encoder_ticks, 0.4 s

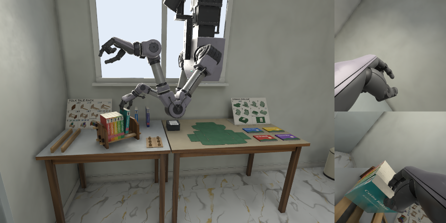R joints 4 -1 111 9 -67 -34, 529 -247 1042, 28 -16 -95, 86 49 17, 21, tips 15 29 124, 22 65 125, 5 65 125, -12 42 56, -28 40 51. L joints 32 13 132 6 -75 0, 578 315 1442, 78 11 -62, -63 11 -77, 12, tips 15 -27 124, 22 -65 126, 5 -43 74, -11 -40 66, -27 -38 59. Torso joints 638. Base. Camera 449 1181 1438, -18 -94 -28, -98 18 2
2098,2036,3310,2155,1282,1662,21,15,29,124,22,65,125,5,65,125,-12,42,56,-28,40,51,2409,2191,3546,2114,1197,2048,12,15,-27,124,22,-65,126,5,-43,74,-11,-40,66,-27,-38,59,638,0,0,2048

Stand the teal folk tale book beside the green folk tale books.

2096,2038,3297,2158,1298,1660,6,19,60,111,21,51,120,5,50,118,-12,42,56,-27,40,51,2409,2191,3546,2114,1198,2047,13,15,-27,125,22,-65,126,5,-43,73,-11,-40,65,-27,-37,59,638,0,0,2048
